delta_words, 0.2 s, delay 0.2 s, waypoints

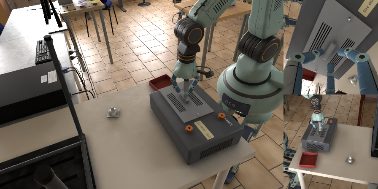R 130 512 596, 0 100 -1, -92 0 -39, 38, tips 0 -27 147, 23 14 147, -23 13 147. Base. Camera 664, -6 65 76, 100 9 0

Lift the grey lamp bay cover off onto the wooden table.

R left 3 down 1 away 3 cw 1 close 1t500500500i500500500m500500500 B500500500
